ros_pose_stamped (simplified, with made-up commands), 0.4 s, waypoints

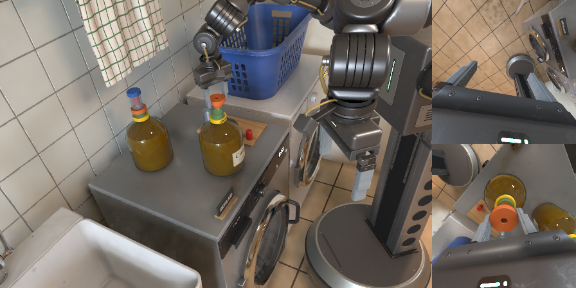R 609 -106 277, 0 0 -100, 94 33 0, 52. L 480 436 420, 0 0 -100, 0 -100 0, 110. Base. Camera 736 831 857, -9 -78 -63, -97 20 -12
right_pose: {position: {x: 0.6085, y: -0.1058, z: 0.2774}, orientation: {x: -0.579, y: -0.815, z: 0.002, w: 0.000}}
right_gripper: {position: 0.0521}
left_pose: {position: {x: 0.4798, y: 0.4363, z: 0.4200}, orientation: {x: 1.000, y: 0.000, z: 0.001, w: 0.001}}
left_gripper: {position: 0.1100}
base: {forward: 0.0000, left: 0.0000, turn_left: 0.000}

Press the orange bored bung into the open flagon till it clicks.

right_pose: {position: {x: 0.6124, y: -0.1051, z: 0.2728}, orientation: {x: -0.580, y: -0.815, z: 0.000, w: -0.001}}
right_gripper: {position: 0.0400}
left_pose: {position: {x: 0.4792, y: 0.4353, z: 0.4206}, orientation: {x: 1.000, y: 0.000, z: 0.001, w: 0.001}}
